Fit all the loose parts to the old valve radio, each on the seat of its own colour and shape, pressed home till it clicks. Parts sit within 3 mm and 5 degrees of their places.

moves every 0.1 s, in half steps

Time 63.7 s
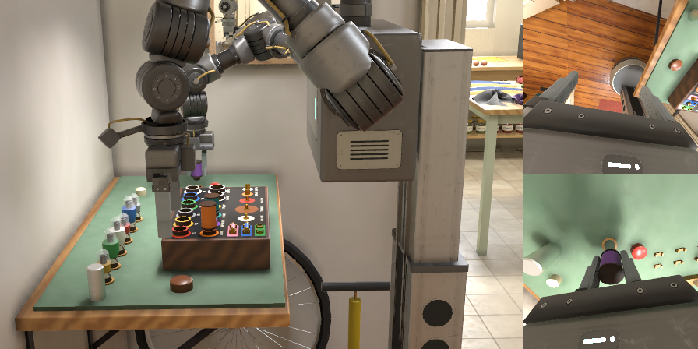C517 R450644743500600500600500501035e503546747 L464594505500600500499500600110e479479547

R515428416
R517440399
R516452389e488476493
R517460382e476476489
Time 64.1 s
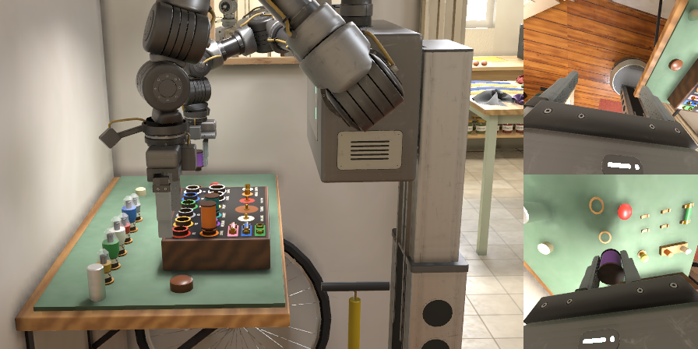C517 R453632723500600501600500501035e504541748 L464594505500600500499500600110e479479547

R519468381e464478482
R519474381e453480476
R520476379e442478467
R520478379e433478457
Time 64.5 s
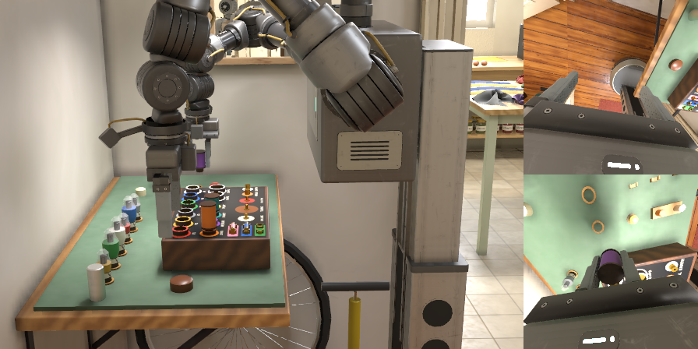C517 R457626700500600501600500501035e495537743 L464594505500600500499500600110e480479547

R521480377e427476451
R521482377498500499500e419476437
R521480377e416474428
R521480377e414472416
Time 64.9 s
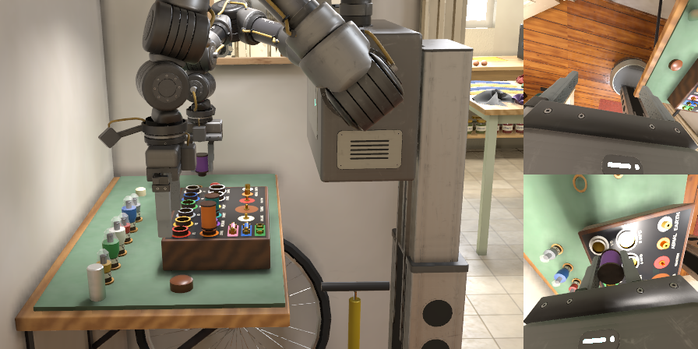C517 R461622675500600500600500501035e479531731 L464594505500600500499500600110e479478547

R520480379e415472402
R520478379e420470390
R520478379e427472383
R521480382e436474380
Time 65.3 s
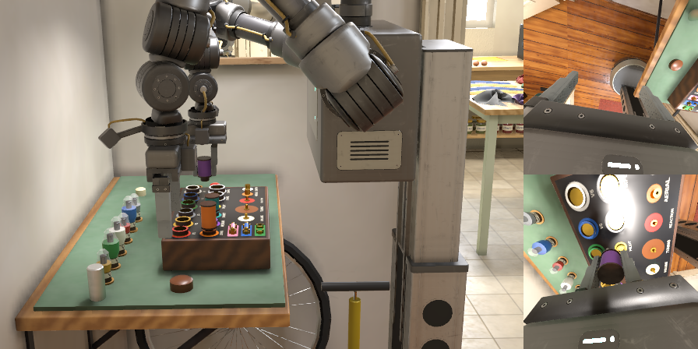C517 R465618651500600501600500501035e463525709 L464594505500600500499500600110e479479547

R521482382e446474373
R521486382
R518502389
R516520401
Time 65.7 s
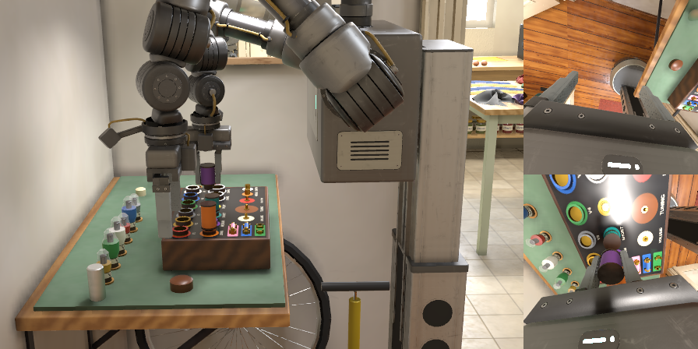C517 R469617628500600501600500501035e453522683 L464594505500600500499500600110e480479547

R512544430
R507560458
R503556482
R500538496
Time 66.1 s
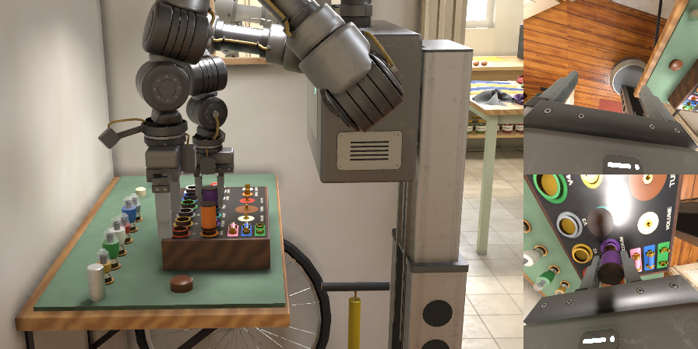C517 R470628619500600500600500501035e448531669 L464594505500600500499500600110e480479547

R500518500
hold
hold
hold
